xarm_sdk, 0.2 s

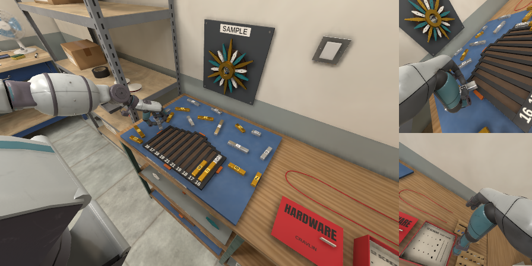R 556 -414 319, 0 0 -100, 100 0 0, 119, tips 21 -14 152, 30 130 154, 6 130 155. L 524 623 71, 12 -4 -99, -91 40 -13, 4, tips 24 -40 134, 27 -74 136, 9 -54 81. Base. Head 39 44. Camera 167 51 619, 56 45 -70, 63 -78 0
right.set_servo_cartesian([556.0, -414.4, 319.4, 180.0, 0.0, 90.0])
right.set_gripper_position(850)
right.move_thumb(21.3, -13.5, 151.9)
right.move_index(30.0, 129.6, 153.6)
right.move_middle(5.7, 130.3, 154.5)
left.set_servo_cartesian([524.2, 623.0, 71.4, -172.7, 0.6, -113.5])
left.set_gripper_position(29)
left.move_thumb(24.1, -39.8, 133.6)
left.move_index(26.7, -74.3, 135.6)
left.move_middle(8.9, -54.1, 81.2)
base.move(0.0, 0.0, 0.0)
head.move(38.8, 44.3)

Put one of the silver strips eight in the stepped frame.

right.set_servo_cartesian([556.4, -414.2, 319.5, 179.9, 0.0, 90.0])
left.set_servo_cartesian([528.5, 565.0, 74.8, -172.8, 0.4, -124.0])
left.set_gripper_position(0)
left.move_thumb(25.0, -45.4, 131.2)
left.move_index(27.5, -69.0, 133.5)
left.move_middle(8.8, -54.0, 80.0)
base.move(0.1, 0.2, 0.0)
